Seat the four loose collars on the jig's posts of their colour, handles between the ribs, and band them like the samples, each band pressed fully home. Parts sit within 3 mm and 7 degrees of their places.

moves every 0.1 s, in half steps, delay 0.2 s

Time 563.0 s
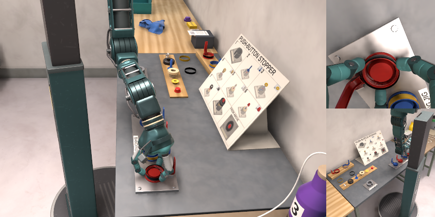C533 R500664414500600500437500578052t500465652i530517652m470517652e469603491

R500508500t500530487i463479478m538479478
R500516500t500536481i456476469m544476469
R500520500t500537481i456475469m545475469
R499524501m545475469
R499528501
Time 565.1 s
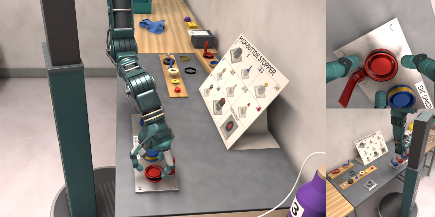C533 R500658414500600500436500577072t500455652i538522652m462522652e469603491

R522444595499460501500
R527464615500452503500
R533480629500446503500
R537488634500444503500
R540496634503444503500
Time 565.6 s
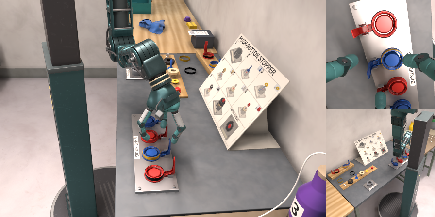C533 R504642430500600498420501560074t500454652i539523652m461523652e467605503

R540502634504444504500
R540506634506444503500
R540506634506444503500
R538506632506442500500
R537508634506442500500
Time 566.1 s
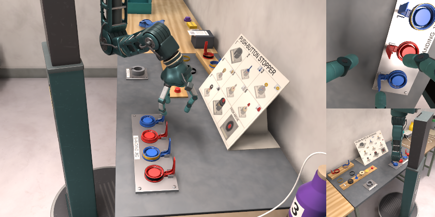C533 R514640468497600497401498511074t500455652i539523652m461523652e457605517

R537510634507442499500
R535510632508442500500
R535512632507442499500
R534512634507444499500
R531514636506444500500
